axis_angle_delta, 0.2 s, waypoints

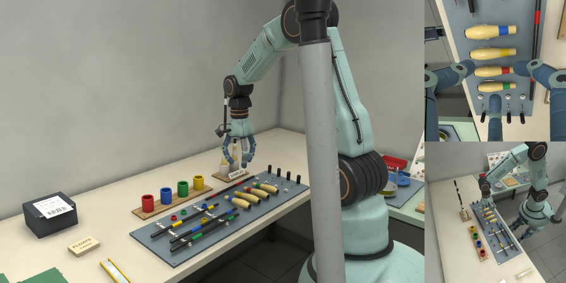R 373 -95 149, -9 0 -100, 81 -58 -7, 53, tips 0 -36 147, 29 17 146, -29 17 146. Base. Camera -342 762 603, 67 -67 -33, -71 -71 1

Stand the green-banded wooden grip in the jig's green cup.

position: 0.4 -6.8 -4.2; rotation: -0.11 0.01 -0.99 28.3; gripper: 5.9; thumb: 0.0 -0.2 0.0; index: 0.3 0.2 0.1; middle: -0.3 0.2 0.1
base: 0.0 0.0 0.0
